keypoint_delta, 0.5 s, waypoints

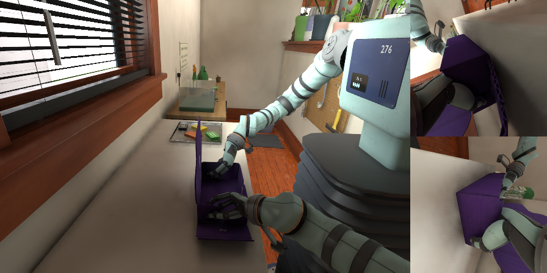R 33 398 621, -71 70 3, -6 -2 -100, 11, tips 11 30 103, 17 54 105, 3 53 104. L 24 394 428, -88 47 1, 2 5 -100, 0, tips 12 -35 104, 18 -44 105, 1 -44 105. Base. Camera 424, 1 40 92, 100 -2 0

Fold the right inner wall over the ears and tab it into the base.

R511518499474467495474469517t506523490i500481493m501492497 L503511498494490500494490500t505471484i498521489m504511493 B500500500
